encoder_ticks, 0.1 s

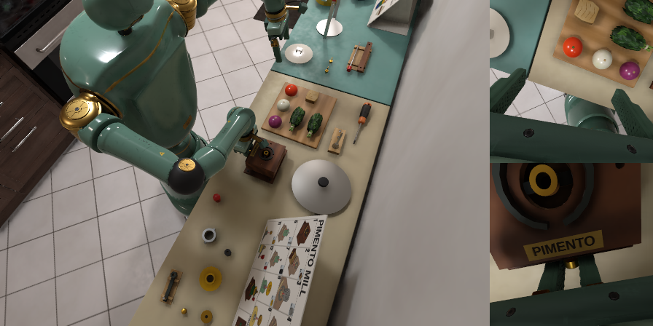R joints 93 10 -110 100 -127 83 70, 408 3 27, 9 0 -100, 1 -100 0, 17. L joints 79 78 -55 129 -136 122 14, 396 352 236, 23 4 -97, 14 -99 -1, 110. Torso joints 340. Base. Camera 643 -427 940, -23 38 -90, 91 42 -5
3101,2157,792,3184,598,2998,2841,17,2943,2933,1417,3516,500,3439,2211,110,340,0,0,2048

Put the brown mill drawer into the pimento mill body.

3101,2157,792,3178,598,2996,2838,0,2944,2931,1416,3513,499,3439,2210,110,340,0,0,2048
